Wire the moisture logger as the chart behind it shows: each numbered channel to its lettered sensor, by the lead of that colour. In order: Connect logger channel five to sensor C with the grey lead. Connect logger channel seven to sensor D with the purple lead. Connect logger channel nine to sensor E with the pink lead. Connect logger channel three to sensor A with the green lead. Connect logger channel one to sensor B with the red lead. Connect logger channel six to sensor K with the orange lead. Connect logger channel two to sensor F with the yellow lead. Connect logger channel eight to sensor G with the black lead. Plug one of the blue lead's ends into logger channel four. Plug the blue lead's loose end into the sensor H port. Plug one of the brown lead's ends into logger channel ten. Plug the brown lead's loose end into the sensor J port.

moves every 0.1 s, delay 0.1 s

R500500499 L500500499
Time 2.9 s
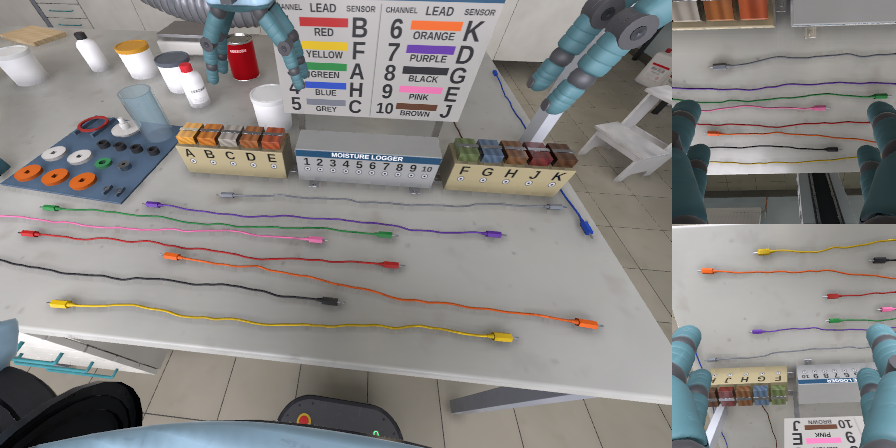C551 R557524304500600500401500514111t519434631i519566631m481566631r481434631e598498246 L468544360500600500599500487112t519566631i519434631m481434631r481566631e428507297 E508552

R500498499 L499498499
R500493499e499494501 L499494499e501495501
R499487499e499487501 L499487498e501488501
R499479498e500479501 L500479498e501480501
R499473498e499474501 L500472498e502475501
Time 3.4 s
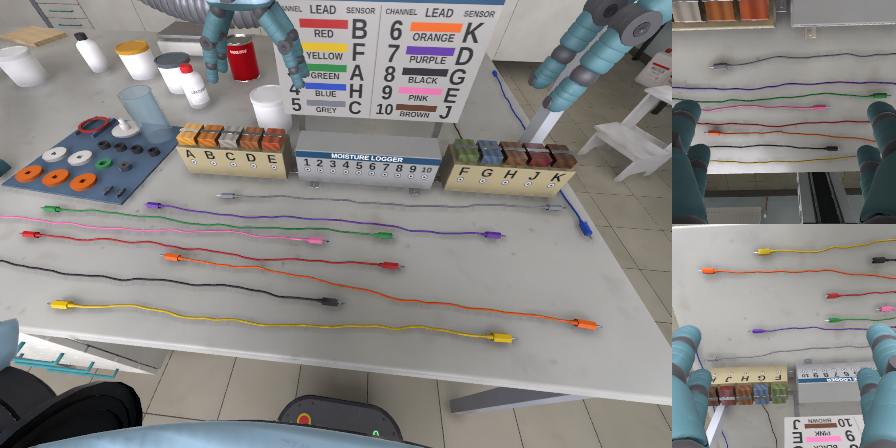C551 R557524304500600500401500514111t519434631i519566631m481566631r481434631e598498246 L468544360500600500599500487112t519566631i519434631m481434631r481566631e428507297 E508552

R499466498e497470502 L500466499e504472501
R500466499e497470502 L499466499e504471501
R500468499e498470502 L499468499e503472501
R500470499e499471501 L499470498e502472501
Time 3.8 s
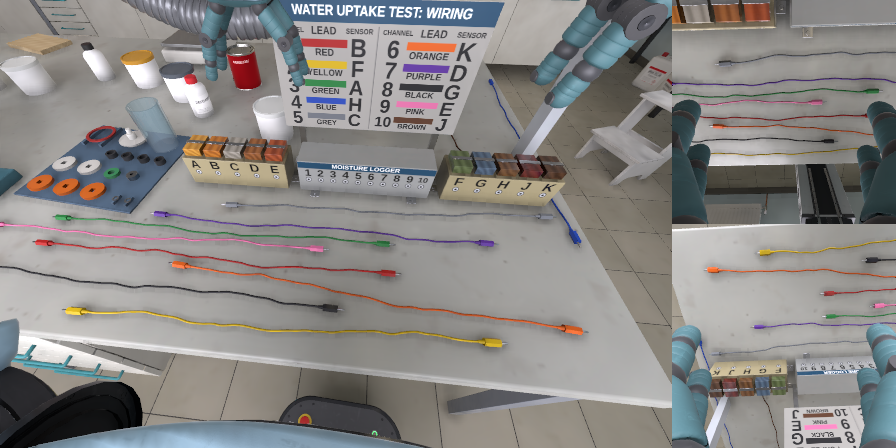C551 R557523304500600500401500514111t519434631i519566631m481566631r481434631e597497246 L468543360500600500599500487112t519566631i519434631m481434631r481566631e429506297 E508552

R499471499e499471501 L500471498e501473501
R499472498e500472501 L500472498e501473501
R499472498e500472501 L500472499e501473501
R500472498e500472501 L499472499e501473501
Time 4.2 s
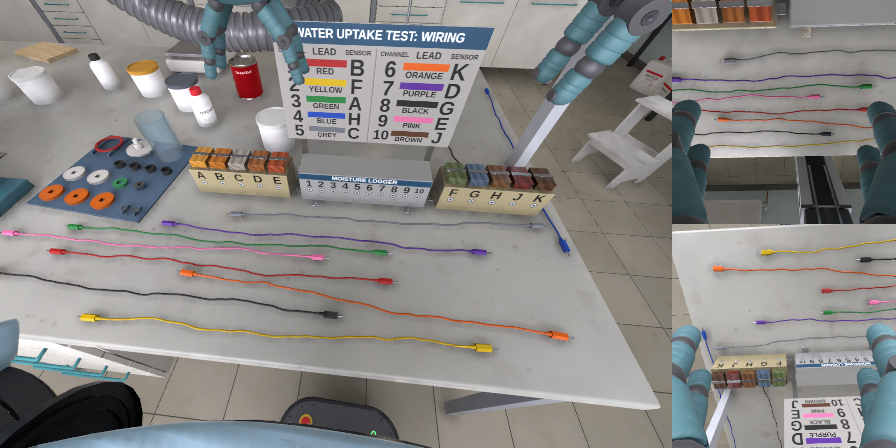C551 R557522304500600500401500514111t519434631i519566631m481566631r481434631e597497246 L468542360500600500599500487112t519566631i519434631m481434631r481566631e429506297 E508552

R500471499e500472502 L499471499e502473501
R500471499e499472502 L499472499e501473501
R499471499e499472502 L500471498e502473501
R499472499e500472501 L500472498e501473501
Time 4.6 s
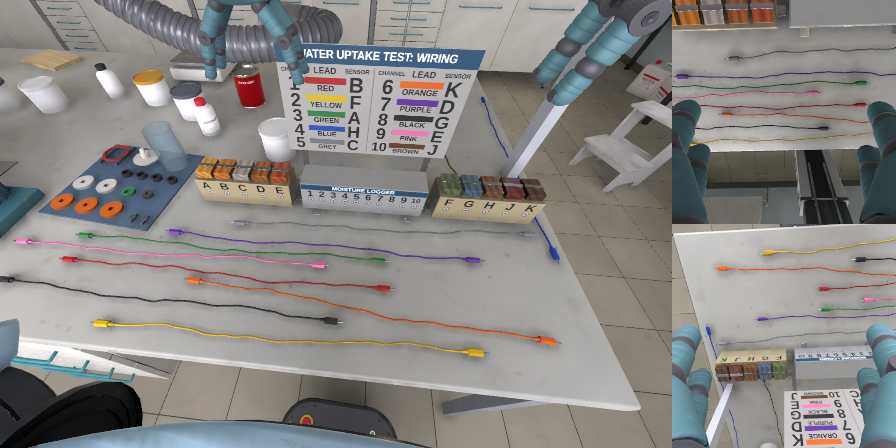C551 R557522304500600500401500514111t519434631i519566631m481566631r481434631e597497246 L468542360500600500599500487112t519566631i519434631m481434631r481566631e429506297 E508552

R499472498e500472501 L500472498e501473501
R500472498e500472501 L499472499e501473501
R500473498e500472501 L499473499e501473501
R500476499e502473501 L499476499e499473501
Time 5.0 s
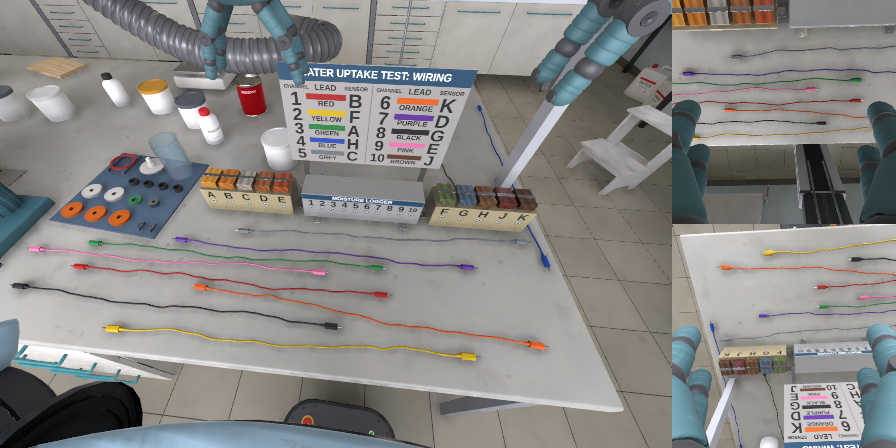C551 R557522303500600500401500514111t519434631i519566631m481566631r481434631e597496246 L468542360500600500599500487112t519566631i519434631m481434631r481566631e429505297 E508552

R499483499e502478501 L500482498e499478501
R499490499
hold
L499498499
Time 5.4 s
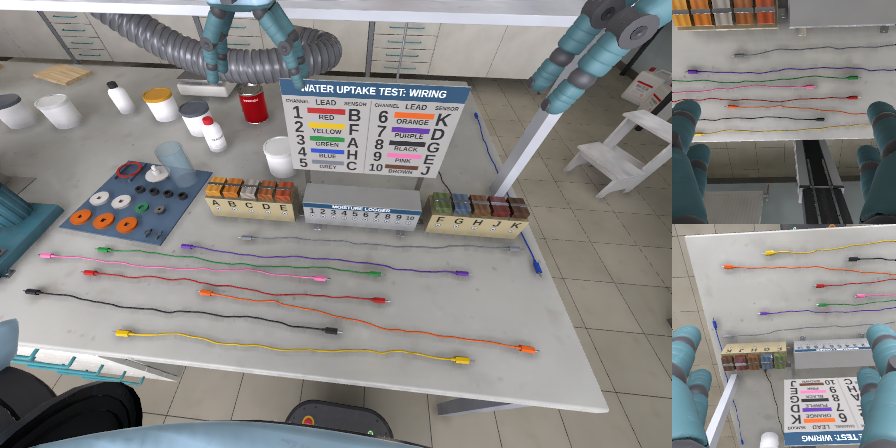C551 R557524304500600500401500513111t519434631i519566631m481566631r481434631e598498246 L468544360500600500599500487112t519566631i519434631m481434631r481566631e428507297 E508552

hold
hold
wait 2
L503501498500500498500
L511507498499500493500
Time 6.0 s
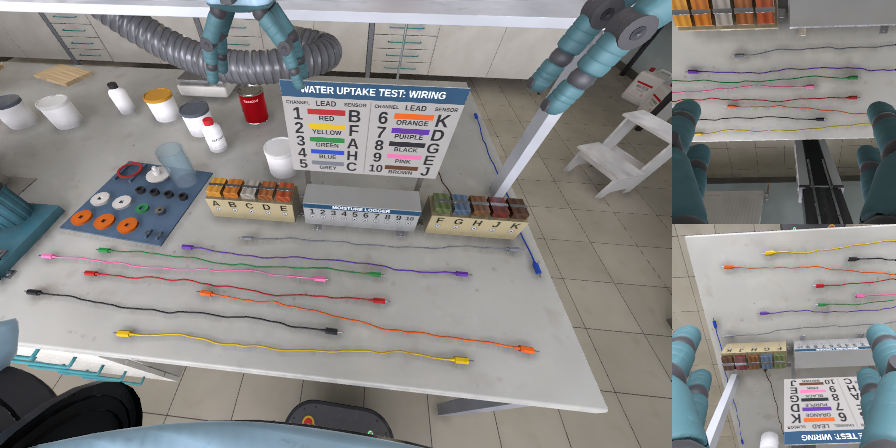C551 R557524304500600500401500514111t519434631i519566631m481566631r481434631e598498246 L468544360500600500599500487112t519566631i519434631m481434631r481566631e428507297 E508552

L524516496496499485500
L539523493493498475500
L554525490490494465500e482521511
L566521485485489455500e477526511
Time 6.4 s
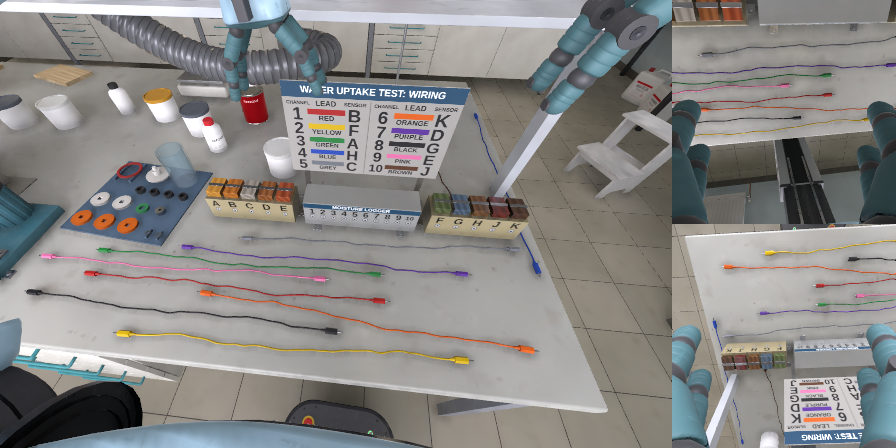C551 R557524304500600500401500514111t519434631i519566631m481566631r481434631e598498246 L480550358522597494597477489112t519566631i519434631m481434631r481566631e424511299 E508552

L574510481478483447500e472532511
L575493480470475440500e466540511
L567474487461467436500e461546508
L549458499450459435500e457551503
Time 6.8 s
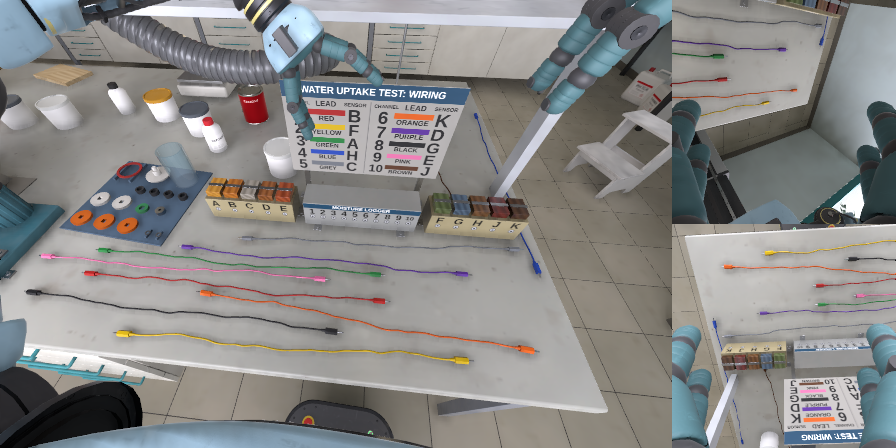C551 R557524304500600500401500514111t519434631i519566631m481566631r481434631e598498246 L505551353575564483566428523112t519566631i519434631m481434631r481566631e415521302 E508552

L523450517438452437500
L494455535426448441500
L466475550416447446500
L443507555409447453500
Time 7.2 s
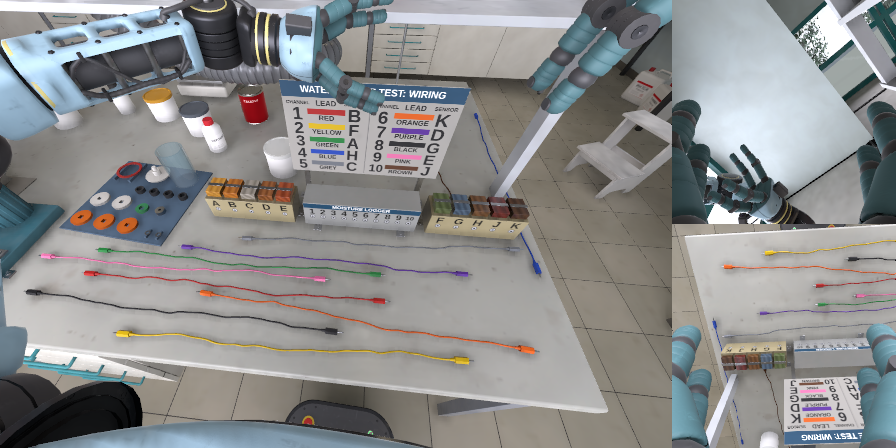C551 R557524304500600500401500514111t519434631i519566631m481566631r481434631e598498246 L511536359600505506498443582112t519566631i519434631m481434631r481566631e405533301 E508552

L428544547403450461500
Re500500502 L418580530402452469500e456541460
L404612510407452480500e458535451
L388635486414453494500e460526443
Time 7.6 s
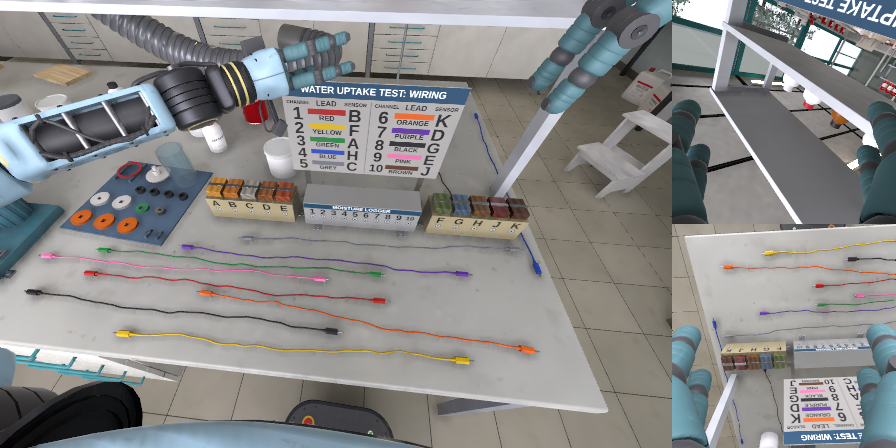C551 R557524304500600500401500514111t519434631i519566631m481566631r481434631e598498246 L488549376579500561446547570112t519566631i519434631m481434631r481566631e390548292 E508552

L378642459421456507500e463514436
L375634432427461517500e468501434
L379614410433468523500
L389590397439474525500
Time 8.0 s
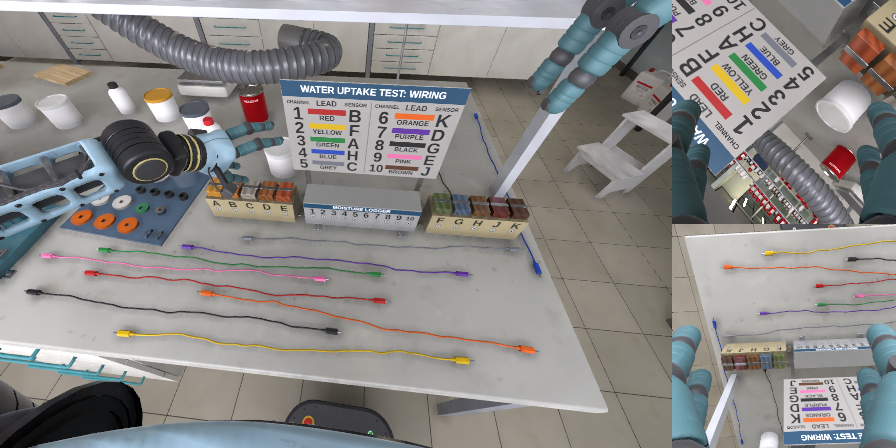C551 R557524304500600499401500514111t519434631i519566631m481566631r481434631e599498246 L450594364544562566429568483112t519566631i519434631m481434631r481566631e377555272 E508552

Re500500501 L404564393446480525500e489475452
L421541398452485522500e494472462
L438522410460490519500
L455509428468493516500
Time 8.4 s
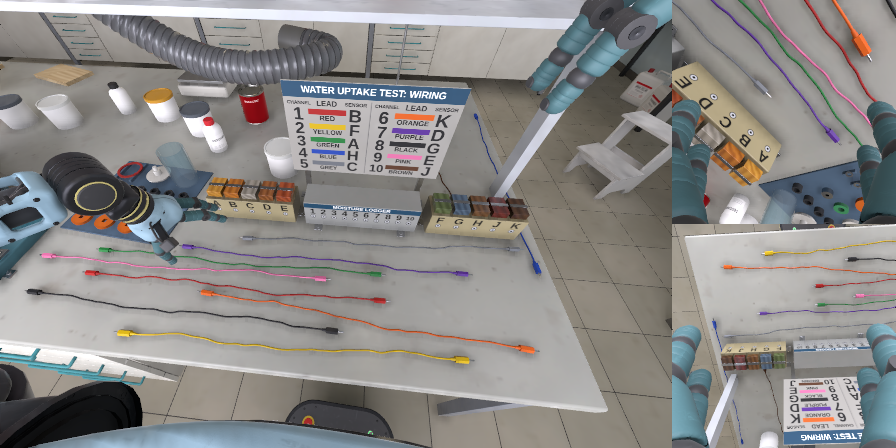C551 R557524304500600500401500514111t519434631i519566631m481566631r481434631e599498247 L419615331513596526426527438112t519566631i519434631m481434631r481566631e373548255 E508552

L470503448476495511500
L483500469485497507500
L492499484
hold
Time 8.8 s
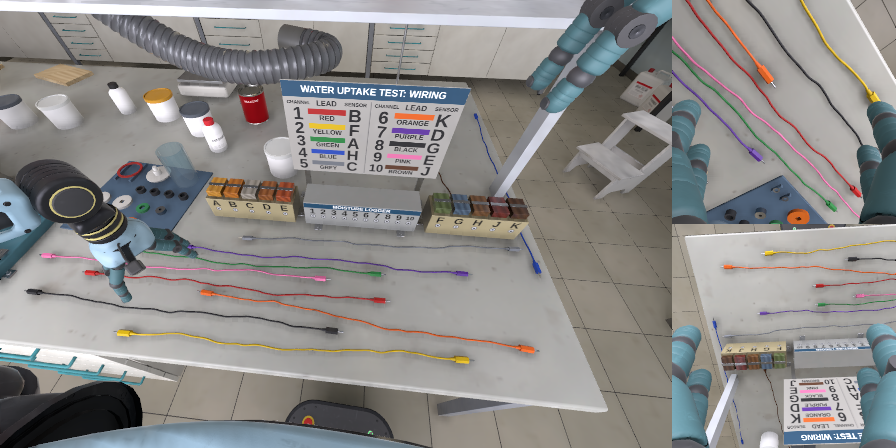C551 R557524304500600500401500514111t519434631i519566631m481566631r481434631e598498247 L409617315501600502428502431112t519566631i519434631m481434631r481566631e372542249 E508552

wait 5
L501499498
hold
hold
L501499498
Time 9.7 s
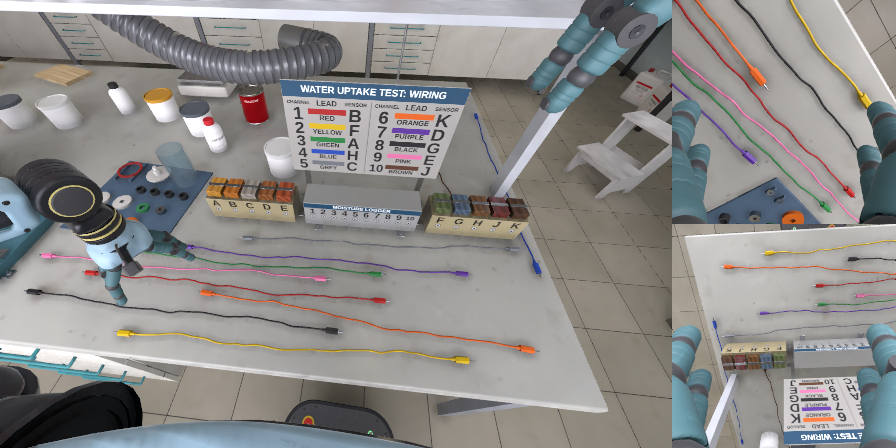C551 R557524304500600500401500514111t519434631i519566631m481566631r481434631e598498247 L408617314500600500428500431112t519566631i519434631m481434631r481566631e372541249 E508552

hold
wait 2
R498501498500497503500
R494503497500493508500e503501495
R487505496500487515500e506502491
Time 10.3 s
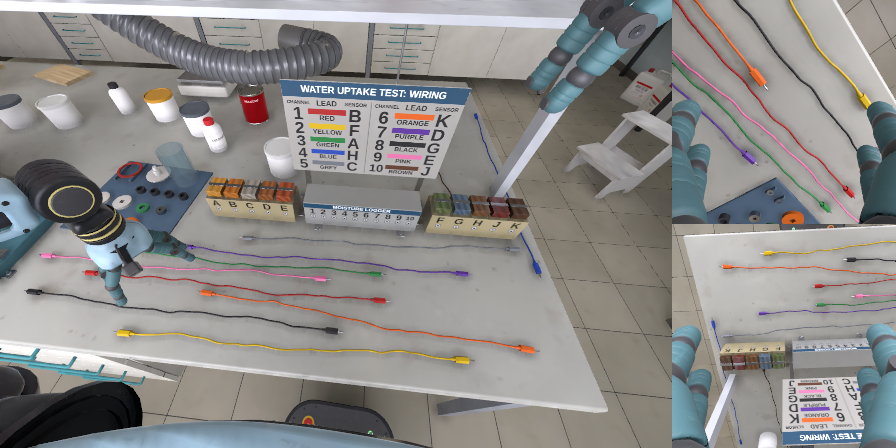C551 R556524304498600500401498512111t519434631i519566631m481566631r481434631e598498247 L408617314500600500428500430112t519566631i519434631m481434631r481566631e373541249 E508552

R480505495502482523500e509503487
R473503494504477532500e513507484
R466497495508475541500e517510481
R462488497514474549500e520513479
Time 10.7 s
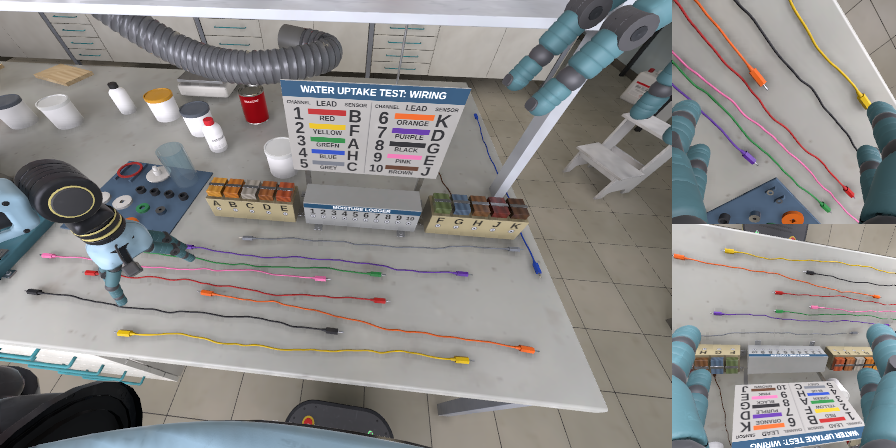C551 R549526303473596498404473492111t519434631i519566631m481566631r481434631e601499243 L408617314500600500428500430112t519566631i519434631m481434631r481566631e373541249 E508552

R461475501521477556500e522517476
R466460508528483562500e524521474
R478446518535494566500e525526473
R498436531539507567500e526530473
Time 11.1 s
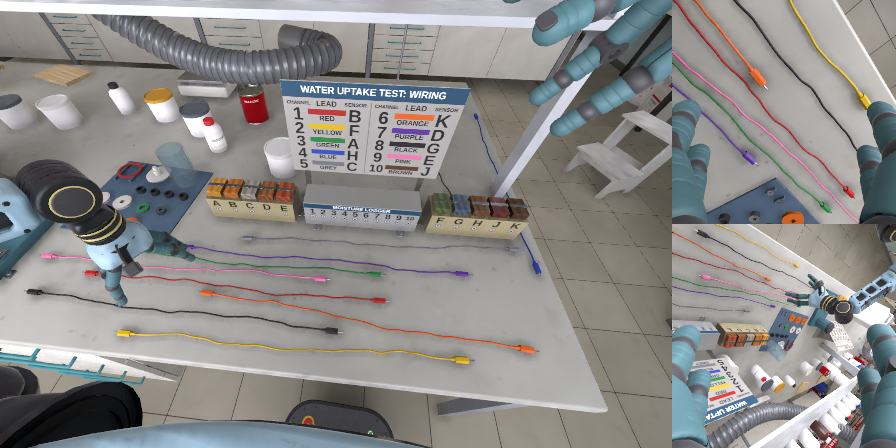C551 R535517304423563503441430460111t519434631i519566631m481566631r481434631e607504236 L408617314500600500428500430112t519566631i519434631m481434631r481566631e372541249 E508552

R523436545539523564500e527535474
R551449558533539558500e526540476
R574477568521551548500e525544479
R587517571505558535500e523546482
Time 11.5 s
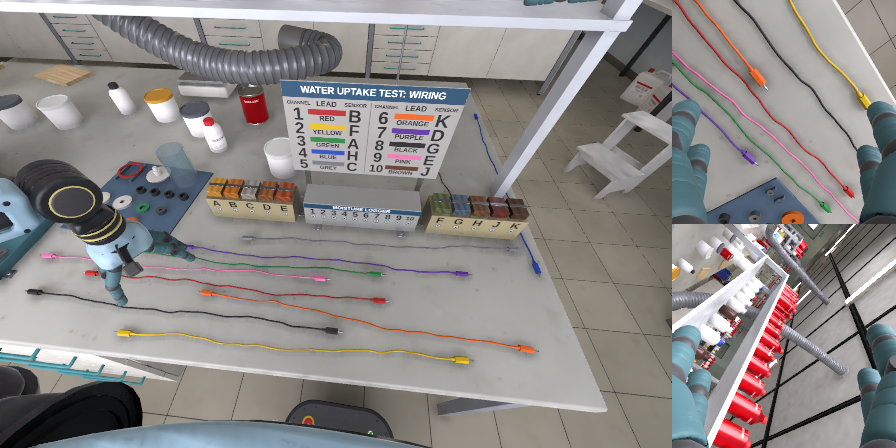C551 R541496319407493537481425437111t519434631i519566631m481566631r481434631e615513228 L408617314500600500428500430112t519566631i519434631m481434631r481566631e372541249 E508552

R583563565486557521500e521549488
R565611550468548507500e519551491
R538651527451533494500e516549495
R522673502439519485500e511540498
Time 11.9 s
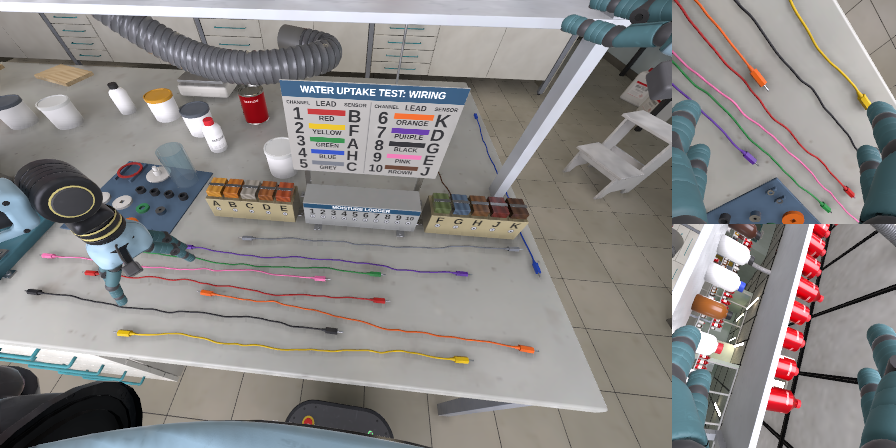C551 R567515341448483584469413463111t519434631i519566631m481566631r481434631e621527223 L408617314500600500428500430112t519566631i519434631m481434631r481566631e372541249 E508552

R525676478433512480500e507528496
R541665457433511478500e502514493
R555647438435512478500e500509491
R562626425438513479500e500507490
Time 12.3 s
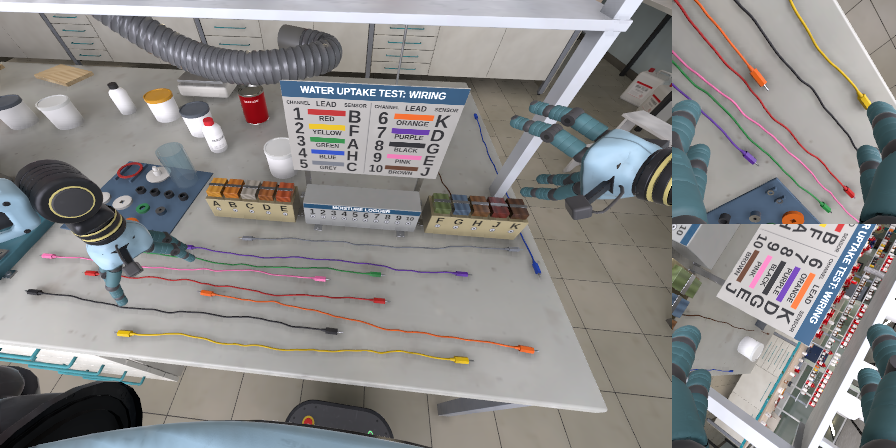C551 R577571336465551579450419530111t519434631i519566631m481566631r481434631e624537222 L408617314500600500428500430112t519566631i519434631m481434631r481566631e372541249 E508552

R560603417443513481500e500508492
R554582415448512483500e500507494
R545562418454510486500e500507495
R536546426460508488500e501508496
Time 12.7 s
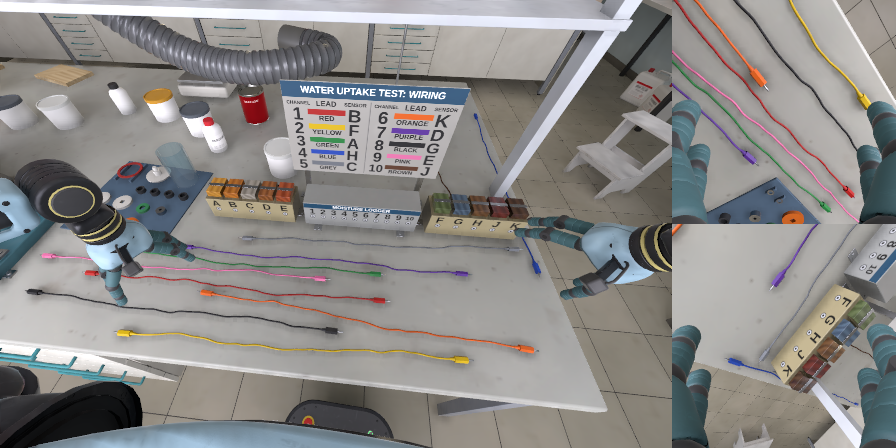C551 R596605310488592538445462574111t519434631i519566631m481566631r481434631e624538218 L408617314500600500428500430112t519566631i519434631m481434631r481566631e372541249 E508552

R527531438468507491500e501509496
R520520452476505493500
R513512467484504495500
hold
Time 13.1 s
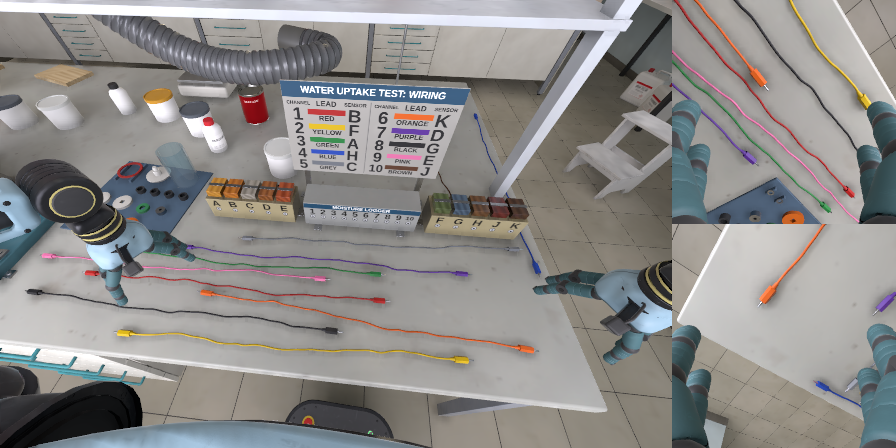C551 R604616291498600506448494585111t519434631i519566631m481566631r481434631e624540216 L408617314500600500428500430112t519566631i519434631m481434631r481566631e372541249 E508552

R504502492495501498500
hold
hold
hold
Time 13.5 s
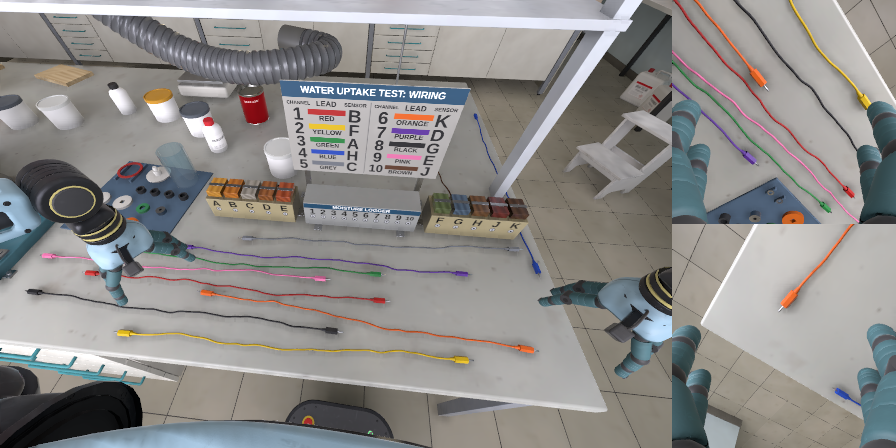C551 R606617288500600500448500586111t519434631i519566631m481566631r481434631e624541216 L408617314500600500428500431112t519566631i519434631m481434631r481566631e372541249 E508552

hold
hold
R500499498
R500499497
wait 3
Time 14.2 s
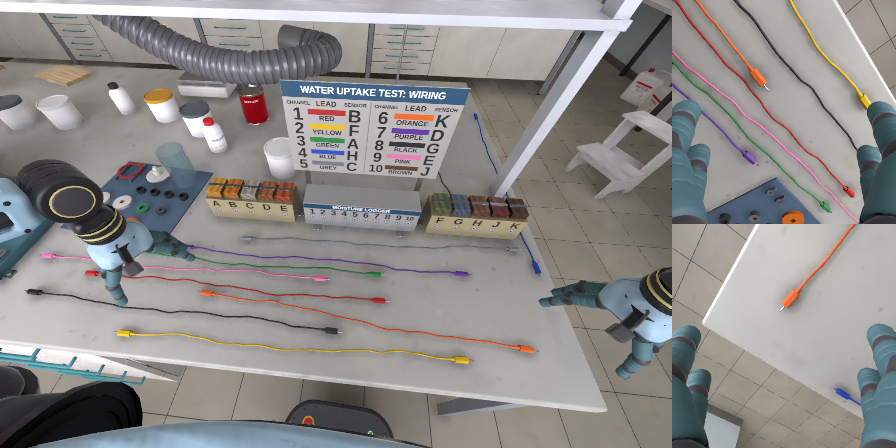C551 R606617287500600500449500586111t519434631i519566631m481566631r481434631e624540216 L408617314500600500428500430112t519566631i519434631m481434631r481566631e372541249 E508552

hold
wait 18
B507500503
B519500508
B529501511
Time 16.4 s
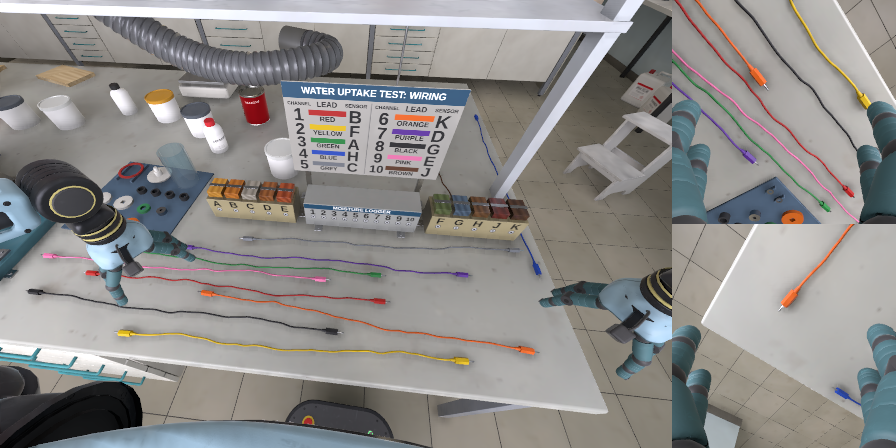C551 R606617288500600500449500586111t519434631i519566631m481566631r481434631e624541216 L408617315500600501428501430112t519566631i519434631m481434631r481566631e372542251 E508552

B529501511
B521500508
R499499499
hold
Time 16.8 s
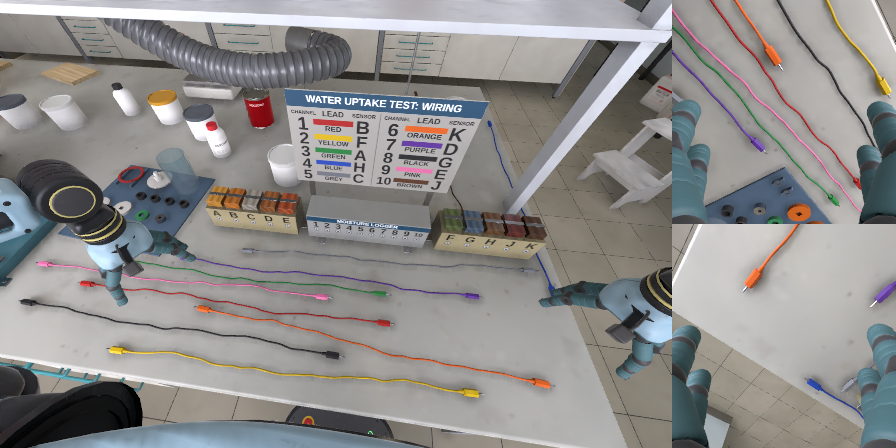C552 R606617286500600499449501586111t519434631i519566631m481566631r481434631e623540212 L408617313500600499428500430112t519566631i519434631m481434631r481566631e372541246 E508552

hold
hold
hold
hold
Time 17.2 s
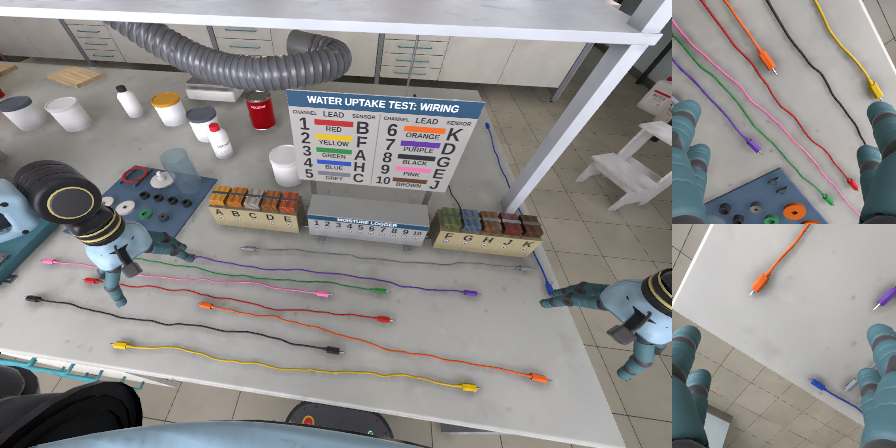C551 R606617288500600500449500586111t519434631i519566631m481566631r481434631e624540218 L408616315500600501428501430112t519566631i519434631m481434631r481566631e372541251 E508552

hold
hold
hold
E499501
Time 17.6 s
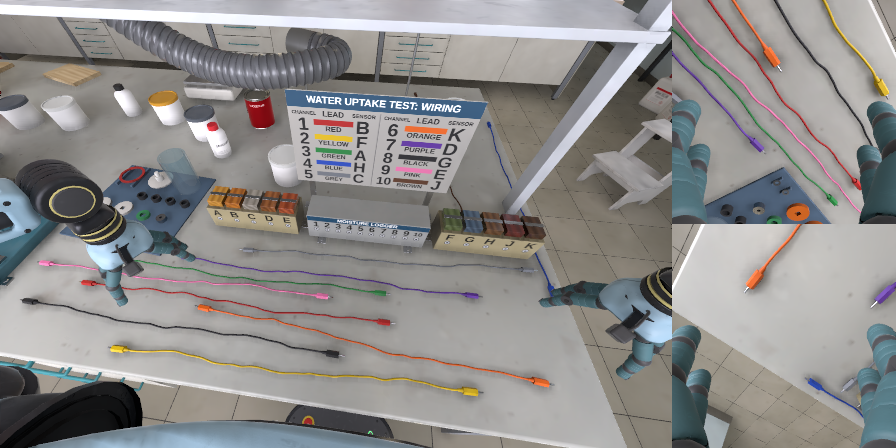C551 R606617287500600499449500586111t519434631i519566631m481566631r481434631e624540215 L408617314500600500428500431112t519566631i519434631m481434631r481566631e372541249 E508552

E489506
E474514
E465518
L500500500 E472515
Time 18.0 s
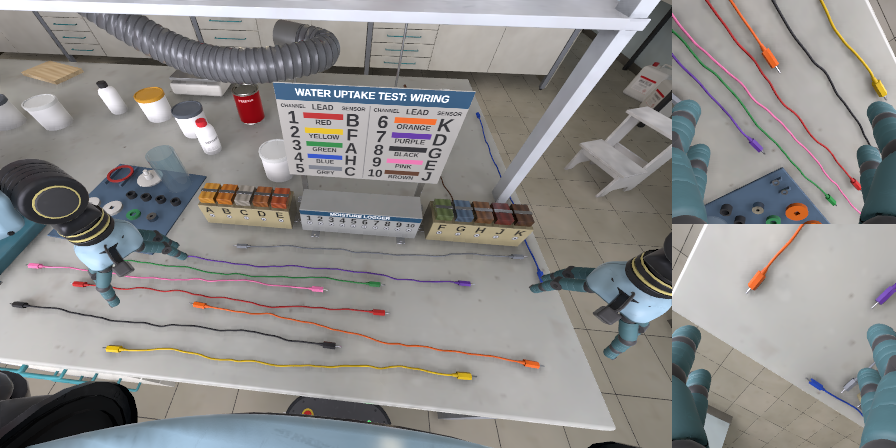C553 R603616294500600500444500583111t519434631i519566631m481566631r481434631e625540224 L404616309500600500432500426112t519566631i519434631m481434631r481566631e372541243 E504554

hold
hold
hold
hold
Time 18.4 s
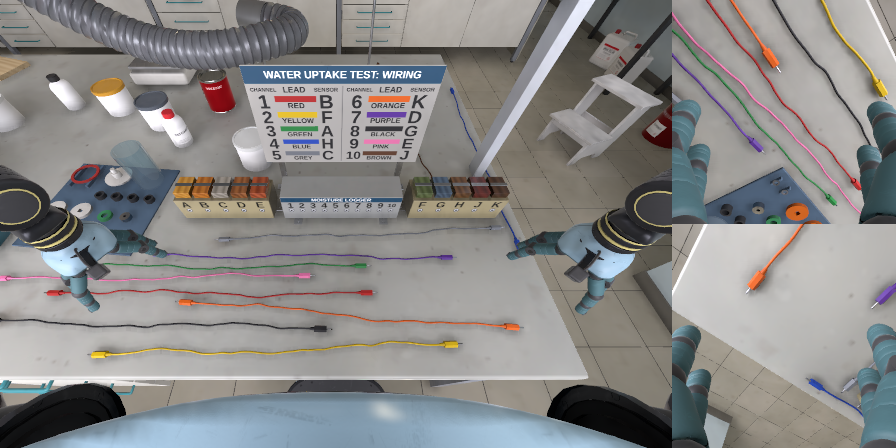C555 R598616302500600500438500578111t519434631i519566631m481566631r481434631e625539234 L398616302500600500438500422112t519566631i519434631m481434631r481566631e371540234 E500556

hold
hold
R502503504500497500500t500506500i500494500m500494500r500506500 L503502502500503500500t500494500i500506500m500506500r500494500
R504506509500493500500t500512500i500488500m500488500r500512500 L506506506500507500500t500488500i500512500m500512500r500488500
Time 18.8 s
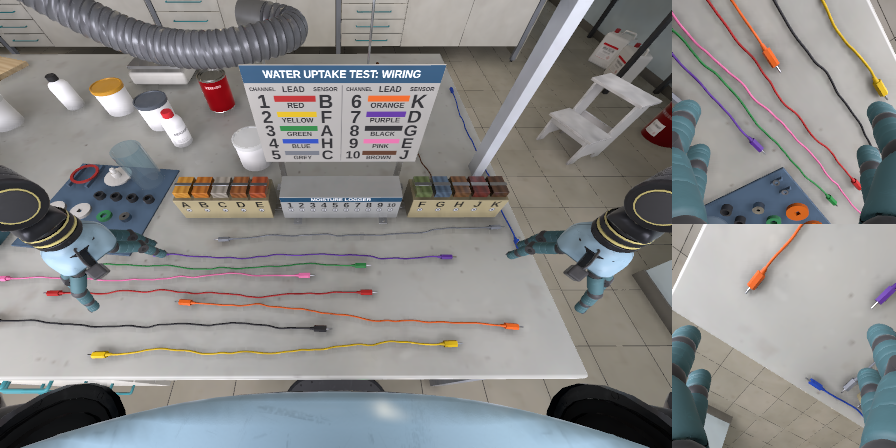C556 R598616302500600500437500578111t519434631i519566631m481566631r481434631e625539234 L398616302500600500438500421112t519566631i519434631m481434631r481566631e371540233 E500556

R506511517500487500500t500512500i500488500m500488500r500512500 L510511512500513500500t500488500i500512500m500512500r500488500
R509514523500483500500t500511500i500489500m500489500r500511500 L513514518500517500500t500489500i500511500m500511500r500489500
R510517528500480500500t500511500i500489500m500489500r500511500 L515517522500520500500t500489500i500511500m500511500r500489500
R512518531501478500500t500511496i500489498m500489498r500511498 L517518524500522500500t500489496i500511498m500511498r500489498
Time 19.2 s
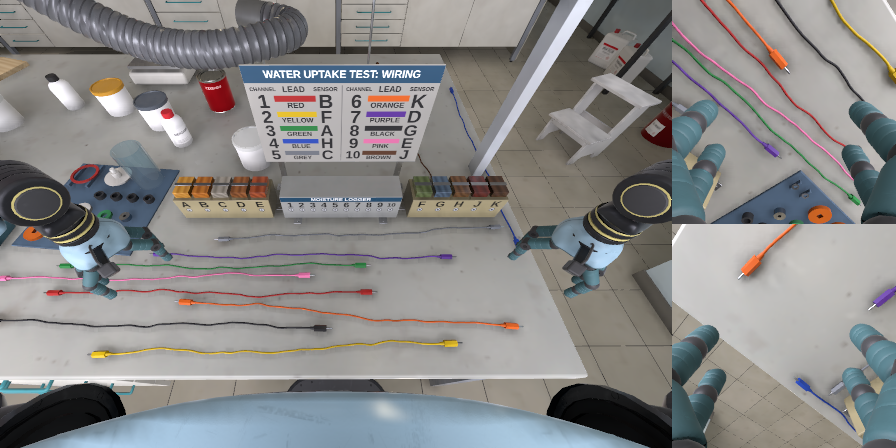C556 R600619308500600499427500569088t519448631i519553631m481553631r481447631e626543239 L401619307500600500428500431088t519552631i519447631m481447631r481553631e371544238 E500556

R512519532501477500500t500511490i500489493m500489493r500511493 L517519524501523500500t500489490i500511493m500511493r500489493
R512519532501477500500t500515484i500488487m500488487r500512487 L518519524501523500500t500485484i500512487m500512487r500488487
R512520532501477499500t500515484i500484483m500484483r500516483 L517519524501523500500t500485484i500516483m500516483r500484483
R513520532501477499500t500512488i500486485m500486485r500514485 L517519524501523500500t500488488i500514485m500514485r500486485
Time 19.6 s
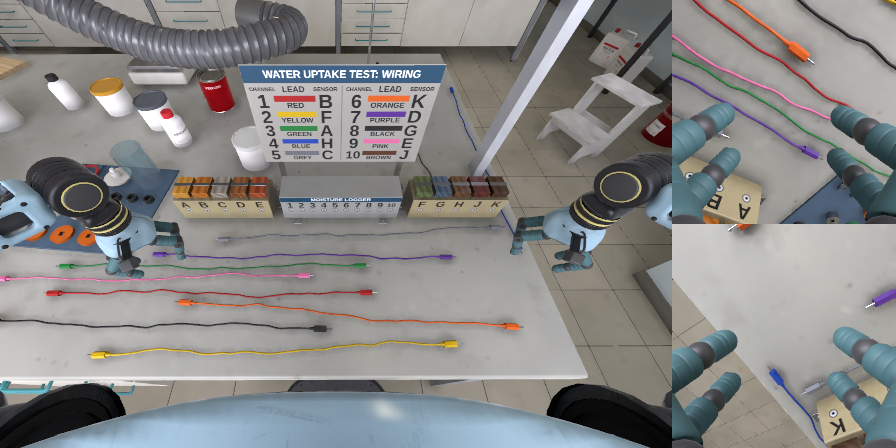C556 R604626320499600499411500545052t519468617i519536621m481536621r481464621e625554248 L407626316500600499411500454052t519532617i519464621m481464621r481536621e371556250 E500556

R513520533501477499500t500509492i500489489m500489489r500511489 L517520525501523500500t500491492i500511489m500511489r500489489
R513519533501477499500t500502497i500492493m500492493r500508493 L517520525501523500500t500498497i500509493m500509493r500492493
R513519534501477499500t500502498i500498497m500498497r500502497 L517520526501523501500t500498498i500502497m500502497r500498497
R512520534501477499500t500502499i500498498m500498498r500502498 L517520526501522501500t500498499i500502498m500502498r500498498
